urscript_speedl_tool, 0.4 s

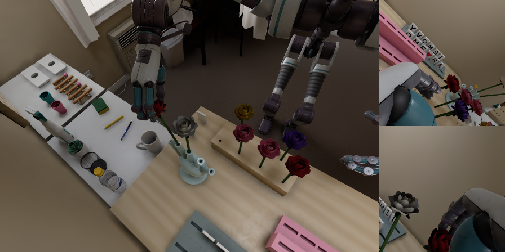R -151 462 359, -5 94 -34, -22 -34 -91, 57, tips 21 18 153, 30 98 154, 5 94 154. L 419 558 278, -79 15 59, 52 -34 78, 119, tips 21 14 152, 30 -130 154, 6 -130 154. Base. Camera 807, -9 84 53, 99 11 0

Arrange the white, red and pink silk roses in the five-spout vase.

speedl(in_tool([0.007, -0.005, 0.022, 0.00, 0.00, 0.00]), a=5) # right
rq_move(165) # right
set_thumb([0.000, 0.000, 0.000]) # right
set_index([0.000, 0.000, 0.000]) # right
set_middle([0.000, 0.000, 0.000]) # right
speedl(in_tool([0.000, 0.000, 0.000, 0.00, 0.00, 0.00]), a=5) # left
rq_move(0) # left
set_thumb([0.000, 0.000, 0.000]) # left
set_index([0.000, 0.000, 0.000]) # left
set_middle([0.000, 0.000, 0.000]) # left
set_base([0.000, 0.000, 0.000])
